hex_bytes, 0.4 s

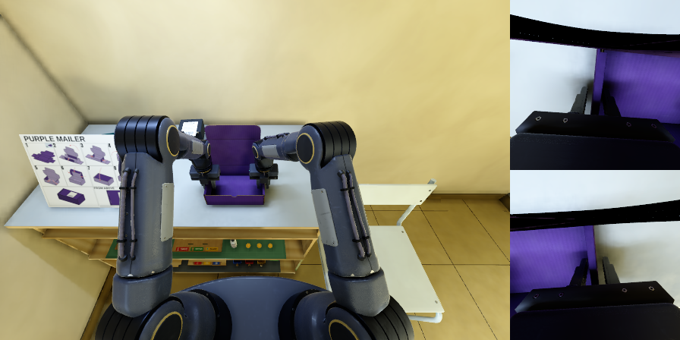R 35 712 499, 1 100 0, 100 -1 0, 28. L -196 715 496, 0 100 0, 100 0 1, 28. Base. Head 0 50. Camera 741, 0 77 64, 100 0 0

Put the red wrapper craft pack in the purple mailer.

72D88C4308217EC800AC87327433907FE846816623800800800800800
